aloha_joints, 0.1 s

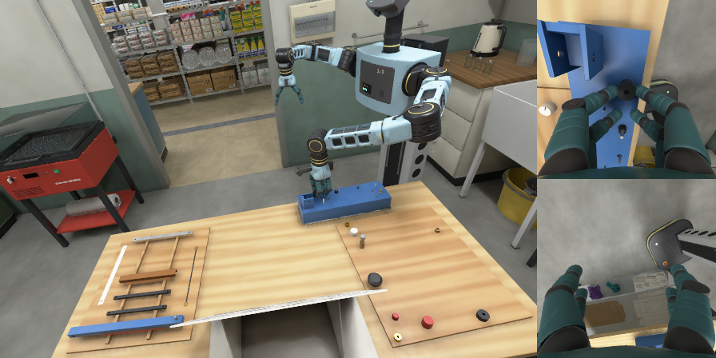R joints 114 87 -100 125 -81 101 69, 362 -341 239, 0 0 -100, -87 50 0, 112, tips 19 -66 131, 19 66 131, -19 66 131, -19 -66 131. L joints 89 42 -103 90 -90 76 -55, 513 202 83, -1 0 -100, -21 -98 0, 20, tips 19 18 131, 19 -18 131, -19 -14 130, -19 13 130. Torso joints 719. Base. Camera 925 904 770, -23 -77 -60, -91 39 -14
[1.554, 0.739, -1.799, 1.563, -1.579, 1.334, -0.953, 0.18, 0.019, 0.018, 0.131, 0.019, -0.018, 0.131, -0.019, -0.014, 0.130, -0.019, 0.013, 0.130, 1.991, 1.514, -1.747, 2.189, -1.406, 1.756, 1.211, 1.00, 0.019, -0.066, 0.131, 0.019, 0.066, 0.131, -0.019, 0.066, 0.131, -0.019, -0.066, 0.131, 0.719, 0.000, 0.000, 0.000]

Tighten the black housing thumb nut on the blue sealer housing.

[1.555, 0.739, -1.799, 1.562, -1.578, 1.336, -0.994, 0.05, 0.019, 0.017, 0.131, 0.019, -0.014, 0.130, -0.019, -0.017, 0.131, -0.019, 0.015, 0.130, 1.991, 1.515, -1.747, 2.190, -1.407, 1.756, 1.211, 1.00, 0.019, -0.066, 0.131, 0.019, 0.066, 0.131, -0.019, 0.066, 0.131, -0.019, -0.066, 0.131, 0.719, 0.000, 0.000, 0.000]
